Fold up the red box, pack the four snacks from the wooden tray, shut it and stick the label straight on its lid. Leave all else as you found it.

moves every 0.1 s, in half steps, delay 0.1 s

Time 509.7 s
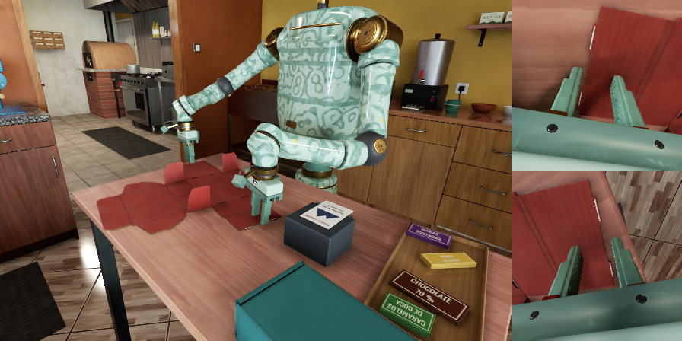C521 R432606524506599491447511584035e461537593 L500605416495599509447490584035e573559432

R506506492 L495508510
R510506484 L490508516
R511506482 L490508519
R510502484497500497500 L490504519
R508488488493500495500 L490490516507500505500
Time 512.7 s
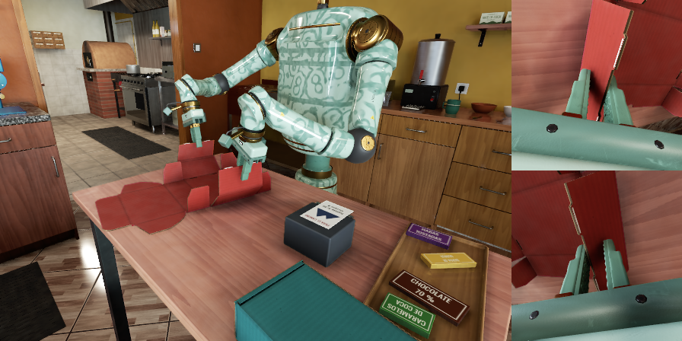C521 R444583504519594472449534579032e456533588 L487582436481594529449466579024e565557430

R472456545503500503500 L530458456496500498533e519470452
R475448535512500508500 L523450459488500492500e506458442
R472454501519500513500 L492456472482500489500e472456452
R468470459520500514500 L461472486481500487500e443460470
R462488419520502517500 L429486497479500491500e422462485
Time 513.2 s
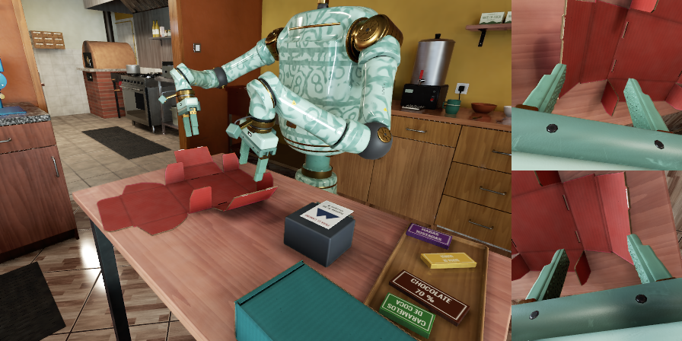C521 R437573512515596476448528581070e454526593 L492573426484596524449471581069e567549419

R464504397518502521480 L412496505478498495481
R474526390515502524500 L403506510476498497500
R485546400512502524485 L403514512477498498500
R497562429508500522500 L410534514479500503500
R505562456504500517500 L422552514480500504490
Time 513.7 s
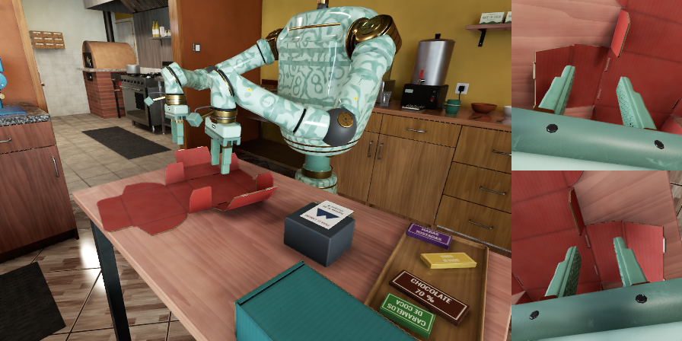C521 R430577488498600492446506584040e451525562 L470573427491599505446491584050e544542423

R507542481 L441558511483500504500
L457548508488500505500
R503502500500500503500 L475530505494500505500
hold
hold
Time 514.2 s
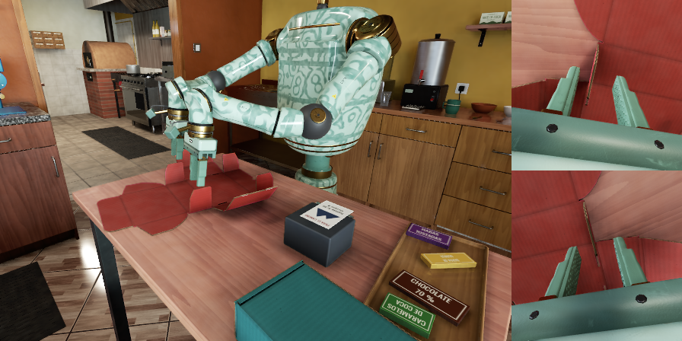C521 R430585482490599494446500584040e455528555 L456585429489599493446500584040e534541433

hold
R499520496 L498552491
R499540490 L495596485
R500552487 L497590487
R498546489 L498550491500500500460
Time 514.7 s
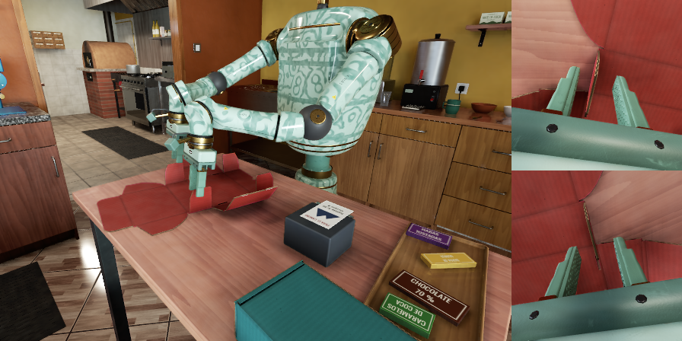C521 R430589481490599494446500584040e456530554 L455595428488599493446500584040e535543434

R500528494 L500520497
hold
L501500502498500501500
L501500502497500503500
L504494505492500515500
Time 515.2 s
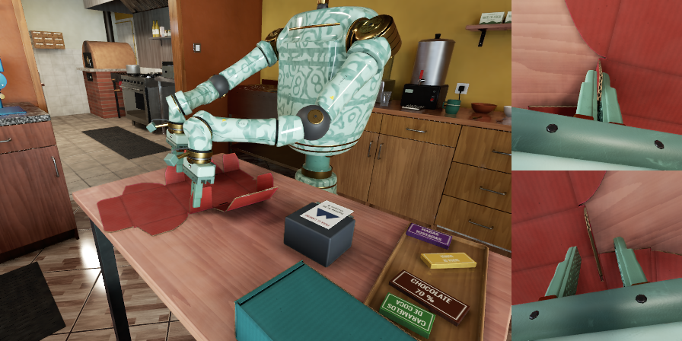C521 R430596479490599494446500584040e458532551 L455601427488599492446500584002e534543435

L507488508484500527500
L509484511479500537500
L513484512477502538500
R500500500 L513484512477502538500
L513486512479502537500
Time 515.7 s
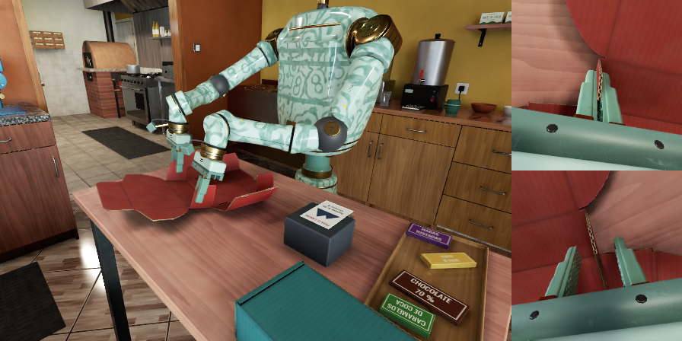C521 R430596479490599494446500584040e458532551 L456598428467592478445500584002e547550432

L515486514479500537500
R500498500500500500460 L516486513479500537500
L511492509487500525500
hold
hold
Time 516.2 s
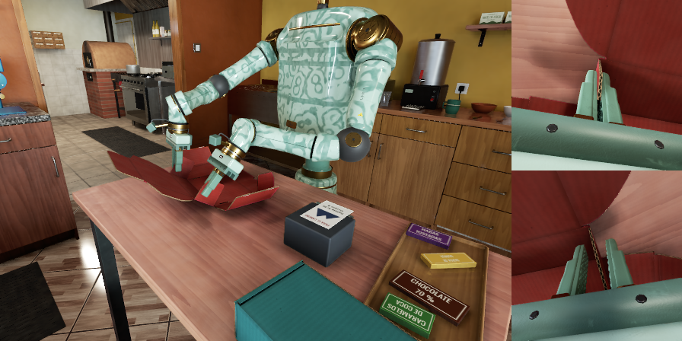C521 R430596479490599494446500584008e458532551 L459594430444574463446500584002e561556431

R500500506 L498500501498500501500
R506500516500504500500 L495500515498504501500e495496497
R509500526500508500500 L491500526498508501538
R508500519500508500500 L491500523500508503500
R505500509
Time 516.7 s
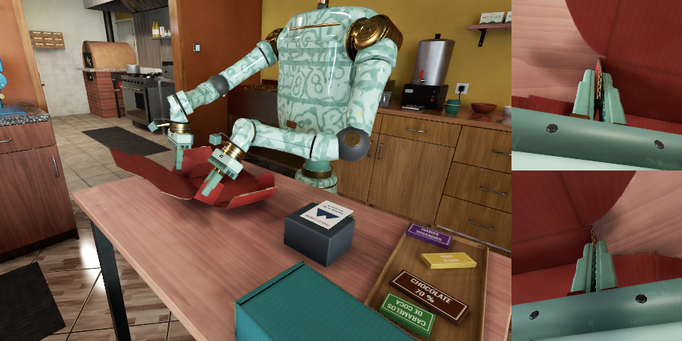C521 R431596482490599494448500586002e457532554 L458595433442574465448500586023e560555431

hold
R503500500498500504500 L503494500500500500500
R505498503492500515500 L515476508503500495500
R509494508485500526500 L531452518507500489520
R512494511482500531500 L546432526506506479500
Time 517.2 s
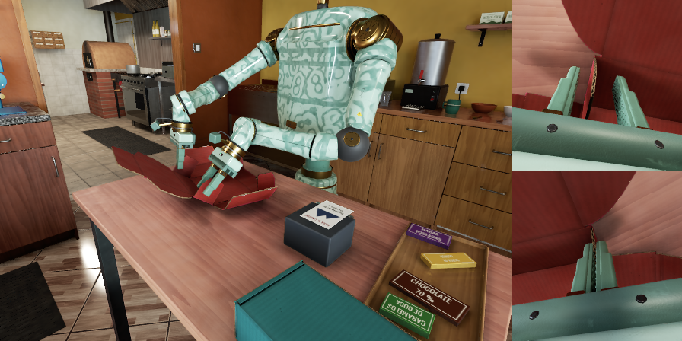C521 R432595483487599493450500586002e457533557 L459593434442574466450500586040e560556431

R513496510480500533500 L554426533507514471500
R513498510482500534500 L551444532502528462500e482492500
R513500510483500533500 L543468529498542457532e472486492
R513502510482500531500 L533486527495554457500
R513504510482500531500 L528494523495558460500
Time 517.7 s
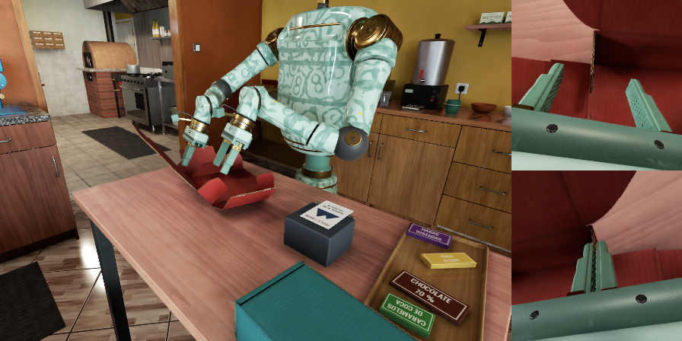C521 R435594485460589477450500587002e459538570 L471579442459588478468508594090e558555431

R513506510483500533500 L525498523496560464500
R513508510483500533500 L524502519498562467500
R513510510484500530500 L521506516501562470500
R513512510484500530500 L519506516502562472500
R513514510485500529500 L519506516502562472500
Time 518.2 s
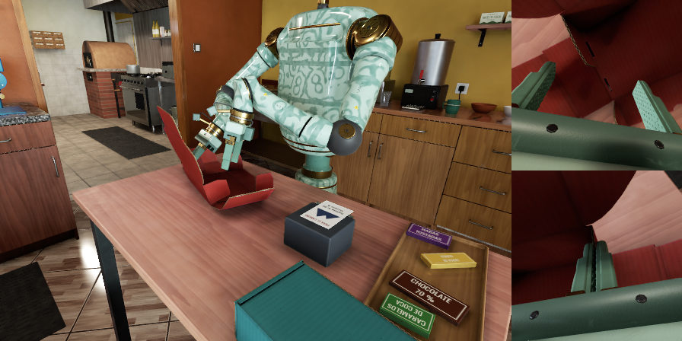C521 R439593487436568463450500587002e465545579 L477578448479597492525513596092e553550427

R512514508485500526500 L519506513502562472500e478484495
R508514506492500515500 L516504510502552477500e479482494
L512504508501540483500e480474483
L507504505501522489500e487478482
hold
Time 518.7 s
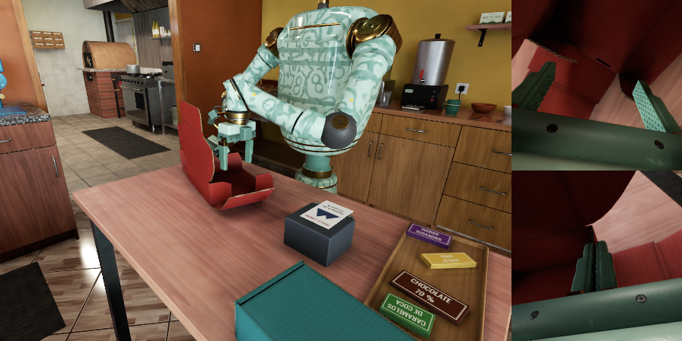C521 R442594489425549456450500586002e469549582 L482579452498600500569502572092e547544424

hold
L500498500500500500500
hold
L497504497
L487530490500502500500
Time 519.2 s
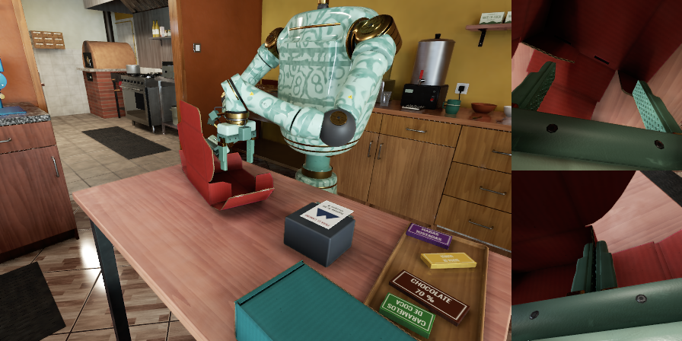C521 R442594489425549456450500586002e469549582 L482579452500600500572500570092e546543423

L480554483500506500500
L484548487
L492528494
L497516500
R498512501503500497538 L500514500
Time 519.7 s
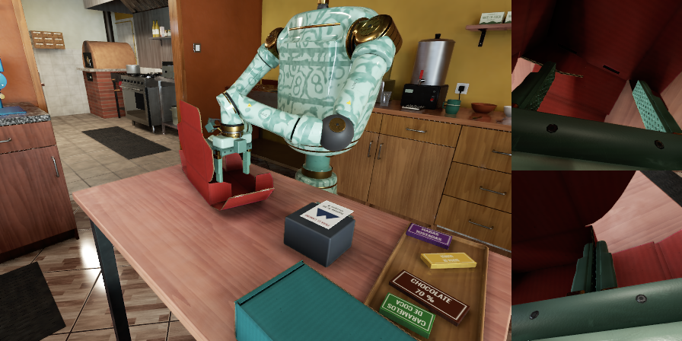C521 R442594489425549456450500586002e469549582 L479588449500600500574500568092e547547427

L500516500
L500514500
hold
R500496500
R508476506498502501500
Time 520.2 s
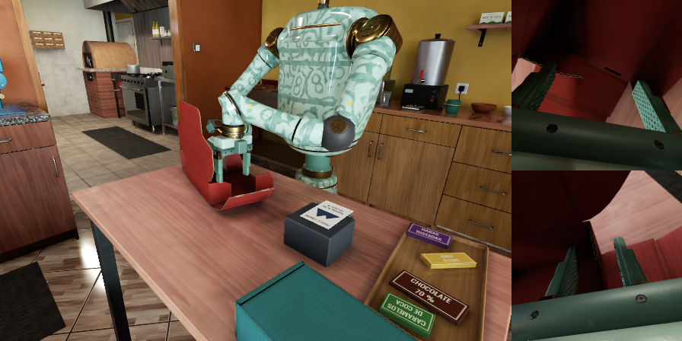C521 R442595489425550456450500586040e469549582 L479589449498600498573502568091e548548427

R520456512497504503500
R541446523497504505500
R560448536495504510500
R572468547493502514500
R580490553492502515500
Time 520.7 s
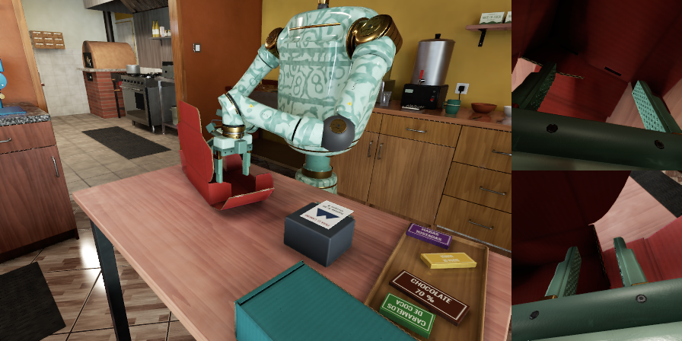C521 R450585494422546457452500587040e473551587 L479589449498600498573503568091e548548427

R584500555492502515500
R585506553493500516500
R577526547493500516500e545516528
R565548539492500515500
R546558526492500512500
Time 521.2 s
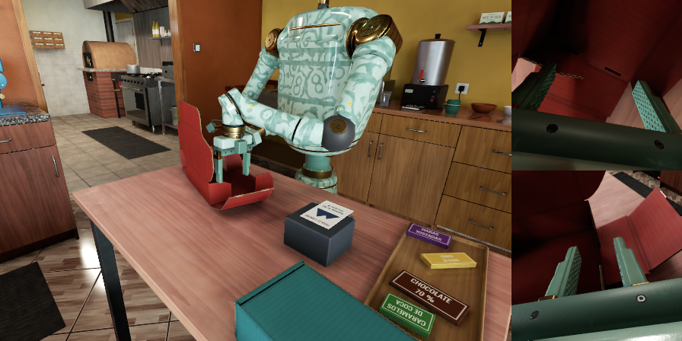C521 R471585507417532455452500588040e485556597 L479589449498600498573503568092e548548427

R529558515495500510500
R514548504
R506538498
R502522496
hold
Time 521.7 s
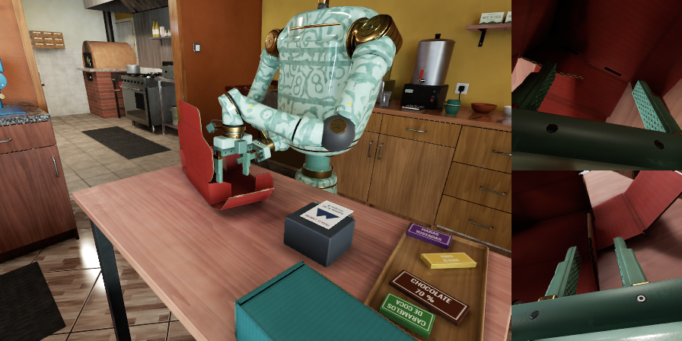C521 R478598511415524453452500588040e492560596 L479589449498600498573503568091e548548427

hold
hold
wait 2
R496502498
hold
hold
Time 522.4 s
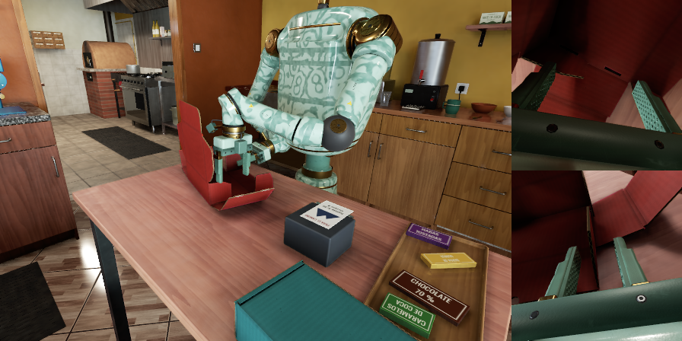C521 R478599511415525453452500588040e492560596 L479589449498600498573503568091e548548427

R499500498
hold
R500500497500500500480
R503500495
R508500491500500500460
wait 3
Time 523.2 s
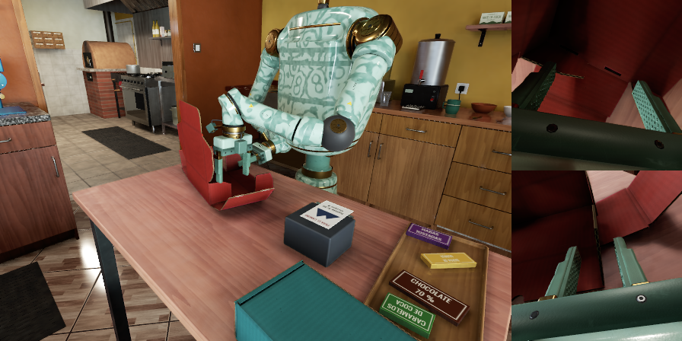C521 R480599510415525453452500588040e493561595 L479589449498600498573503568092e548548427

hold
hold
R497500500503502497500
R493494498510502484500
R488490495518502469500
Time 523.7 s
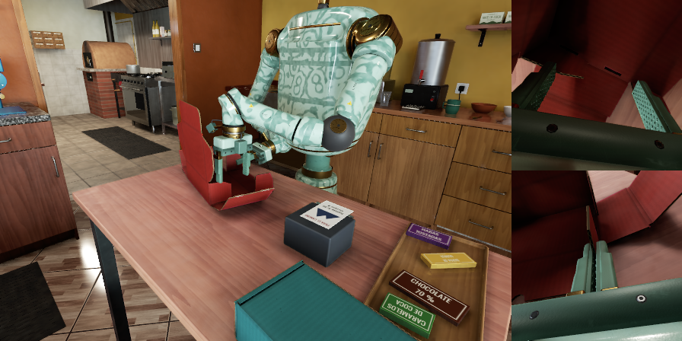C521 R480599509415525453452500587002e493560595 L479589449498600498573503568092e548548427

R484488493523502459500e474488504
R482488492523502456500e473488497
R479490491523502456500
R479492491523502459500
R478494490523502459500
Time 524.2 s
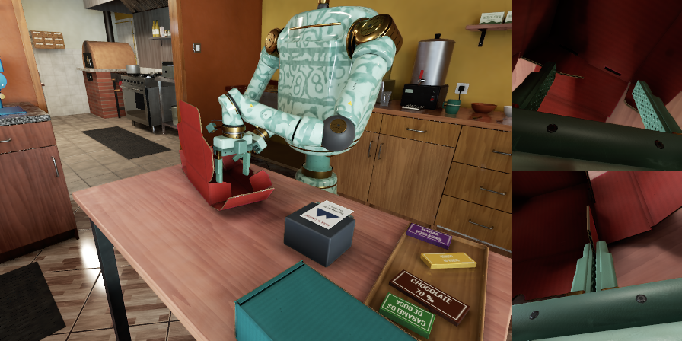C521 R476595508430560461452500587002e486557596 L479589449498600498573503568091e548548427

R480496488525502458500
R480498488525502458500
R480500488523502459500
R478504490522502458500
R477506488522502458500
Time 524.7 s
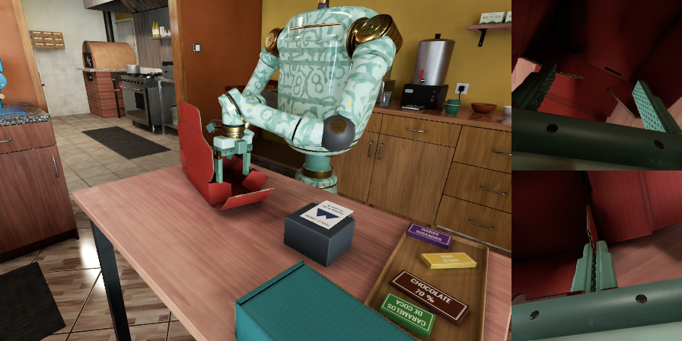C521 R471594505459588477451500587002e483557588 L479589449498600498573503568091e548548427

R478508487523502459500
R478510487523500459500
R478512487523500459500
R480514489521500461500
R480518489520502462500 L502510499509502489500
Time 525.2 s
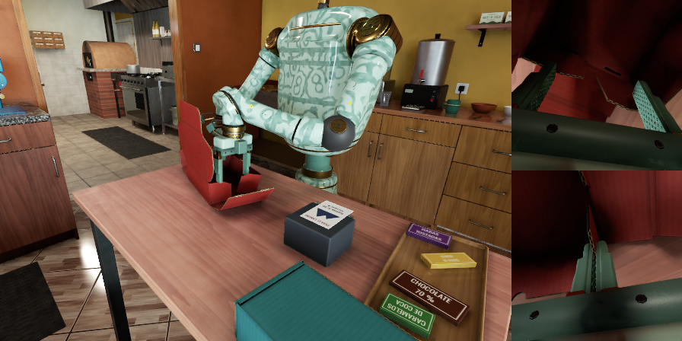C521 R467594502497600498451500587002e476554574 L479589449498600498573503568091e548548428

R481518490520502465500 L503508497514506485500
R486514493513500478500 L505508493511516485500
L508512491505528490500
L509514492505532493500e504508505
L508516493503530495500
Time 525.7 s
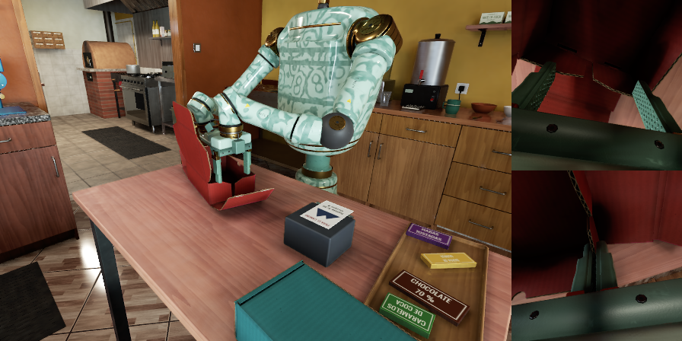C521 R464596501522597512451500587002e469549564 L480588448503600502580496560092e547546426

L506520498500520500500
R496508498498502501538 L506524500497510505500
L504524502500504503500
L504522502502502499500
L504522502502500499500
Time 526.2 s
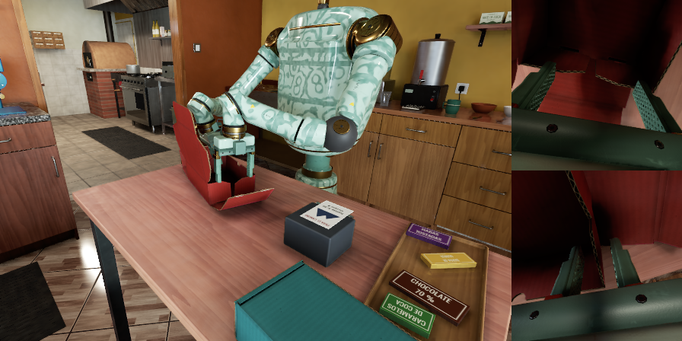C521 R463596501522597512452500588032e470549564 L480588446499600499588501548092e549548427

R500496500501500502500
R498472501497500508500
R493444504490500519500
R485418513482500528500
R474412528478500529500e478480564 L504522502500500500488
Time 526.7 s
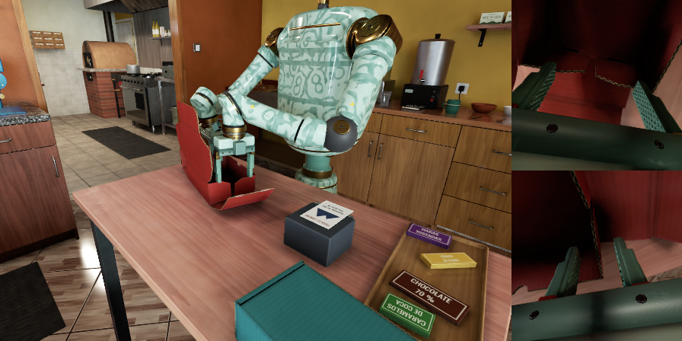C521 R463591501515599508452500588040e468548567 L481588447499600500588500548092e549548427

R455442552473502521500
R433482573471504509500
R423506585473504502500
R420510587473502502500e549516600
R422510588473502502500e553510589
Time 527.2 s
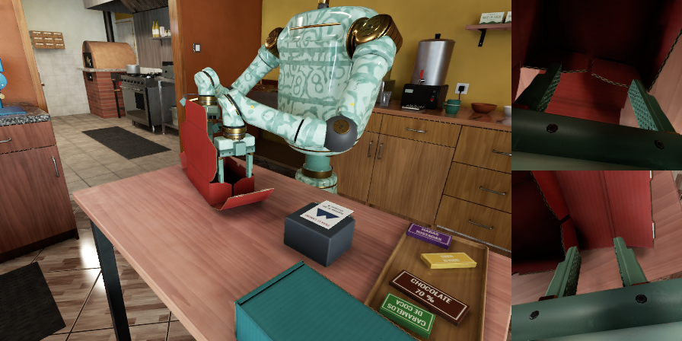C521 R450579515500599484453514587040e470548590 L481589447501600501588499548080e549548427

R425514585472502501500e552506576
R435538569473502499500e554514551
R452564549475502498500e556526523
R474576522482502497500e548530498
R493570504490500498500e535526486
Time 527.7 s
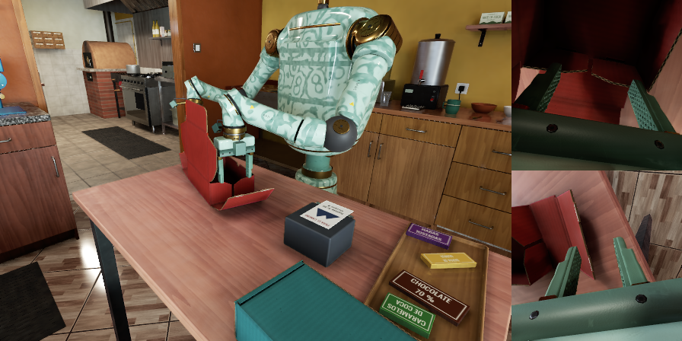C521 R433587534500592460455536582040e483551606 L481589447501600501588499548080e549548427

R500546494496500498500
hold
hold
hold
hold
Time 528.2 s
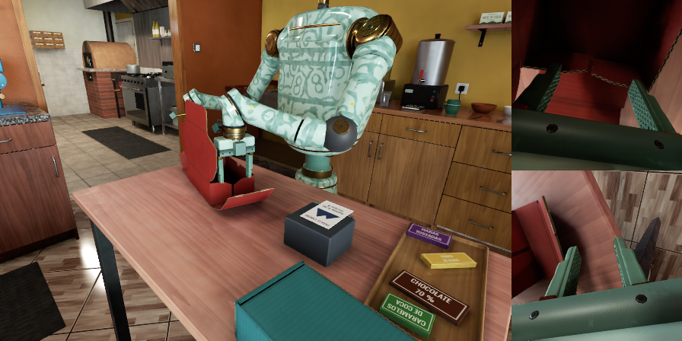C521 R433597535501589455456541580040e488555604 L481589447501600501588499548080e549548427

R510514475495500497500
R521526451490500495500
R527532440489500493500
R524526442489500493500
R522506452492500497500e512516471
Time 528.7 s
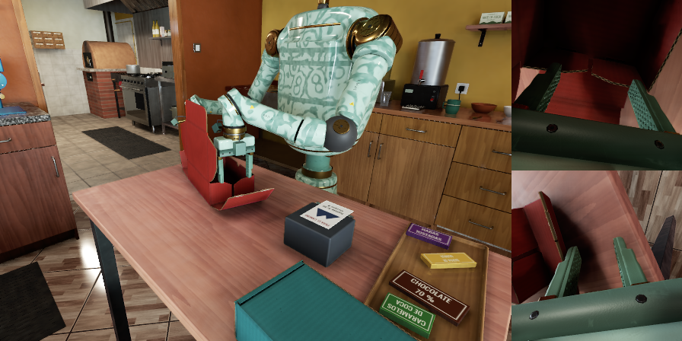C521 R437601526504586450458547577040e490558599 L481589447501600501588499548080e549548427

R519484460496500498500e506510479
R522466455497500497500 L500518500
R525450447493500495503
R525454447488500495500
R527466445485500492512
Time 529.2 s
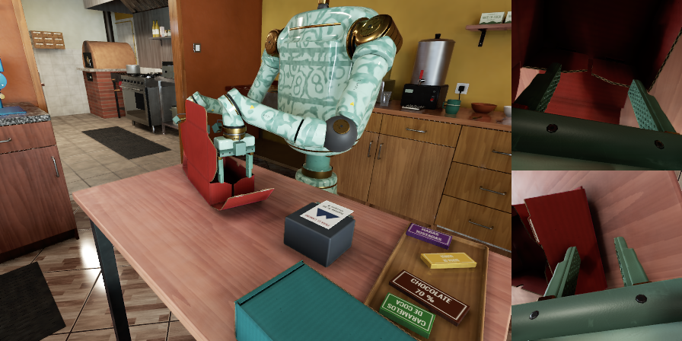C521 R443594515507583445459552575042e490559595 L481589447501600501588499548081e549548427

R532478439485500492500e510514468
R535486433489500493505e514516461
R532494436e513514460
R528500444e510510462
R524506451503500500500
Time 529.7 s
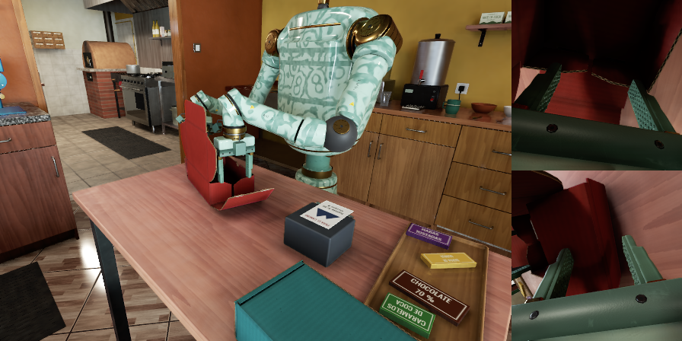C521 R451589500511577438462561569059e492562587 L481589447500600501588499548080e549548427

R522508458508500503496
R515512471516500510500
R508514485526500515500
R503518495535502523500e491498468
R499522498542504530487e497500463
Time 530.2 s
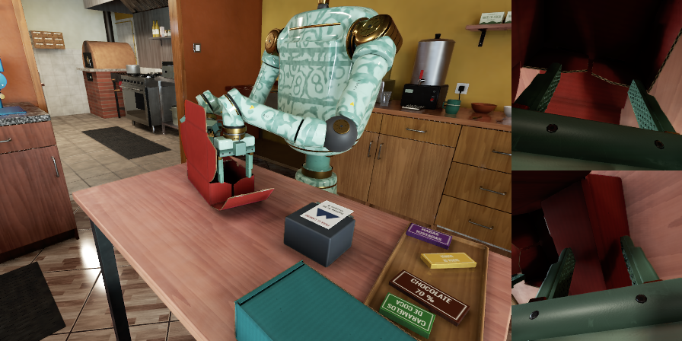C521 R455591493506584446459551575055e492563579 L481589447500600501588499548080e549548427

R489530496538506541500e504504465
R478540495534506549494
R468546490527506550500
R466542487518504545497
R470528499509502529500
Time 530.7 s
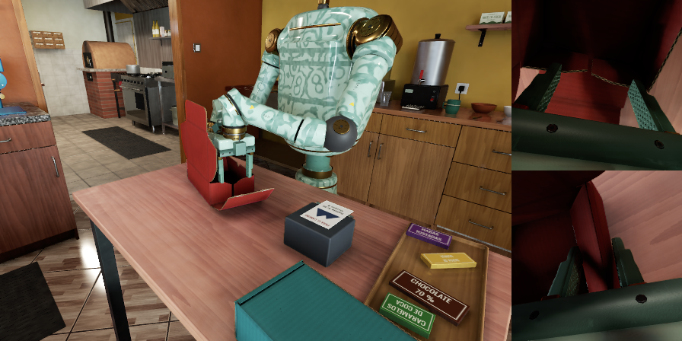C521 R451599491467591475452506588033e492564572 L481589447501600501588499548080e549548427

R478514514505500512467
R483508517
hold
hold
hold
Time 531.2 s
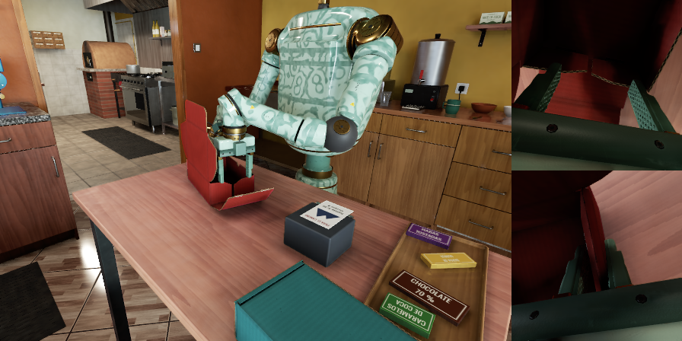C521 R449601491460589477452501587020e492563572 L481589447500600501588499548080e549548427

hold
hold
hold
hold
R490504506
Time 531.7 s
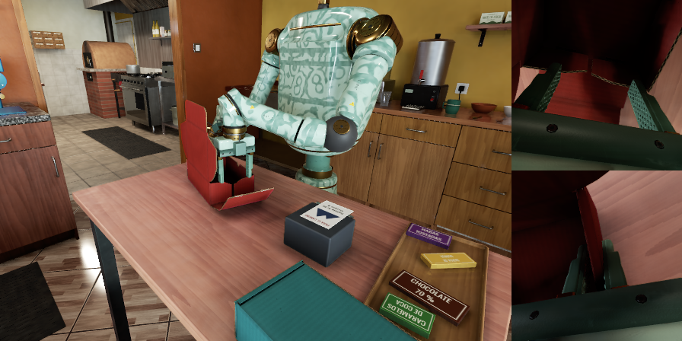C521 R449601491460589477452500587015e492563572 L481589447501600501588499548080e549548427

hold
hold
hold
hold
hold
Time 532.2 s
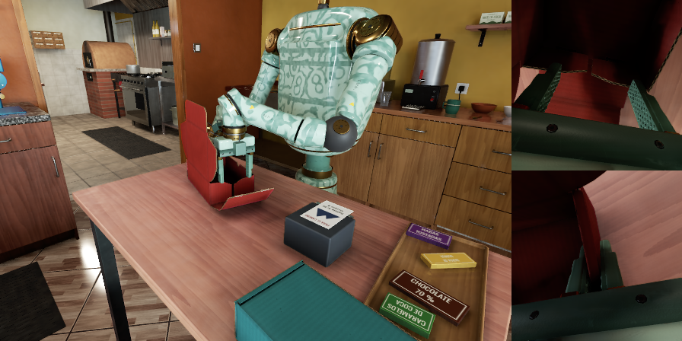C521 R449602492460589477451500587010e492563573 L481589447501600501588499548080e549548427

hold
hold
hold
hold
hold
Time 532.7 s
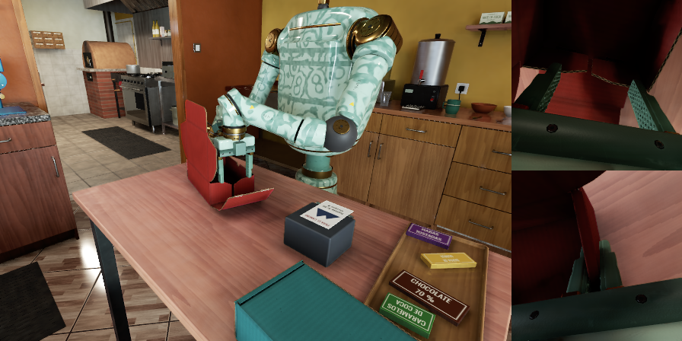C521 R449602492460589478451500587009e492563573 L481589447501600501588499548080e549548427

hold
hold
hold
R493508501498502501507
R493514501
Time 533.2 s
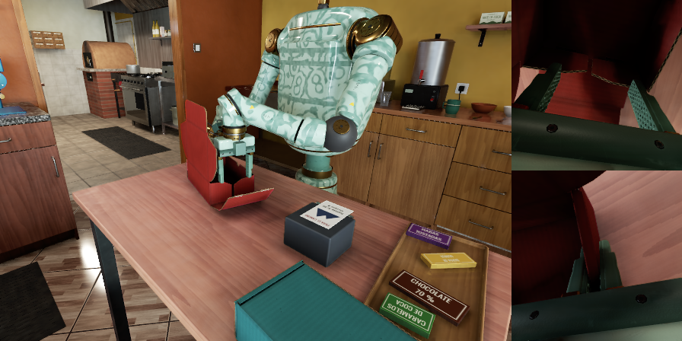C521 R449602492460589478451500587008e492563573 L481589447501600501588499548080e549548427

R493522501
R493528501
R493536501
R493540501 L499518498498500501500
R494540502503500497507
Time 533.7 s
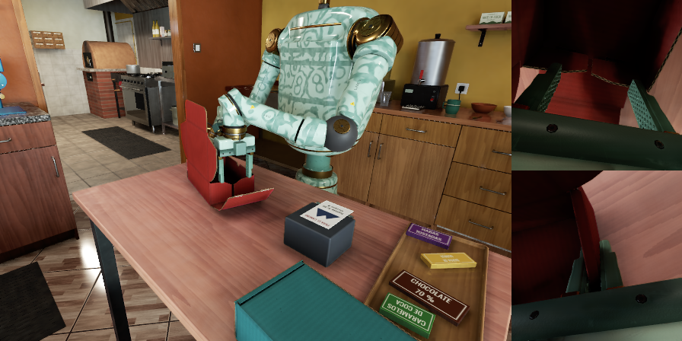C521 R448602492458588477452500588009e491563573 L481589447500600501588499548079e549548427

R494540502 L499518498
hold
hold
hold
hold
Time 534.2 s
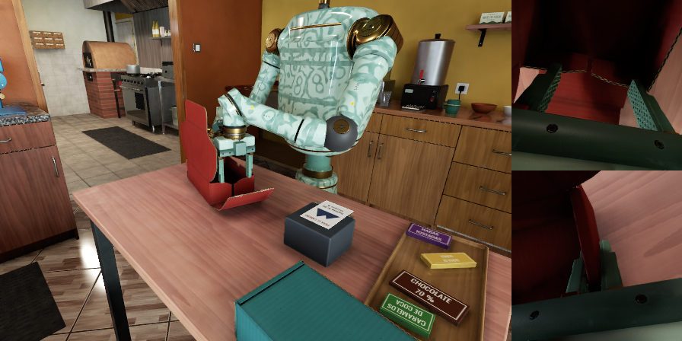C521 R449603492459589478452500587009e491563573 L481589447501600501588499548079e549548427

hold
hold
R493538501
R493540501
hold
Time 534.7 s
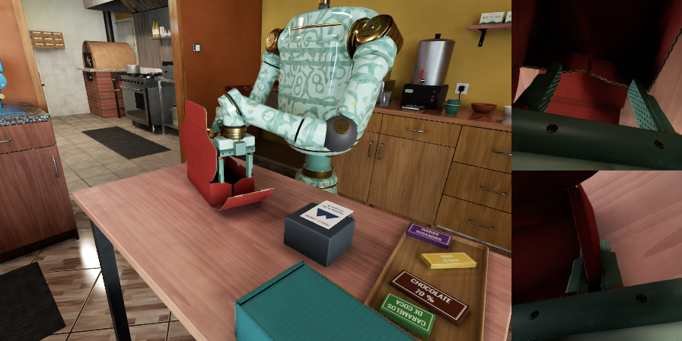C521 R449603492460589478452500588009e491563573 L481589447501600501588499548079e549548427

hold
hold
R493540501
R493544501
hold
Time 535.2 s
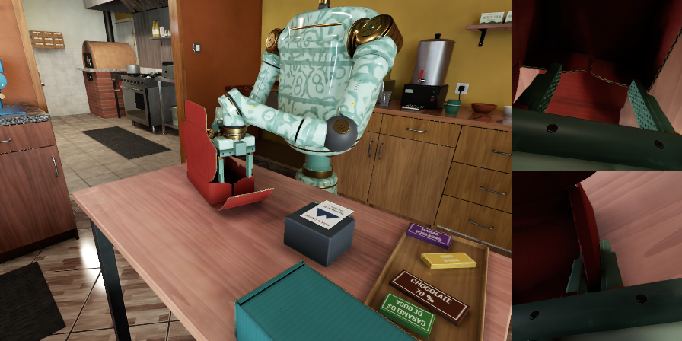C521 R449603492460589478452500588009e491563572 L481589447501600501588499548079e549548427

hold
hold
hold
hold
R492542499498500504509
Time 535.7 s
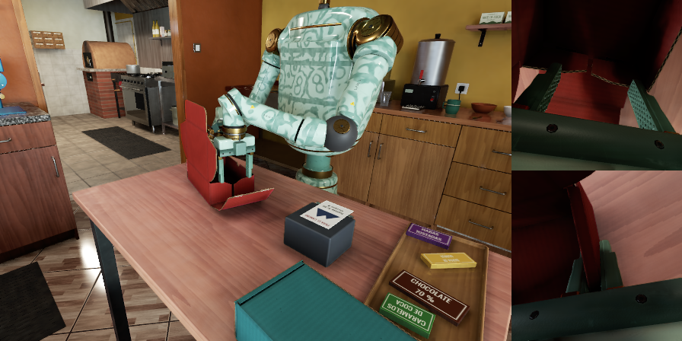C521 R449604492461589478452500588009e491563572 L481589447501600501588499548079e549548427

R492544499
hold
hold
hold
hold
hold
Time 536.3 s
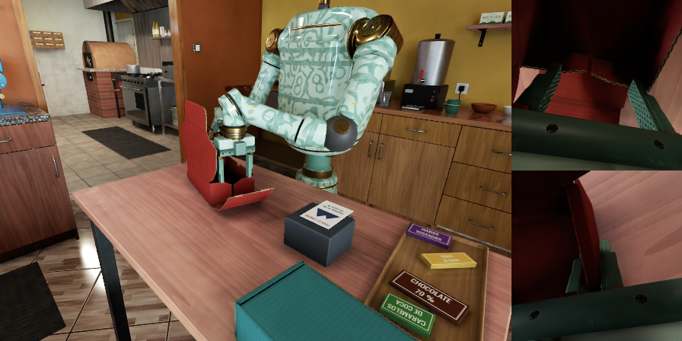C521 R449604492463591479452500587010e491563572 L481589447500600501588499548079e549548427

R490542498
R492544499
hold
hold
R490528498493502511518
R492512497
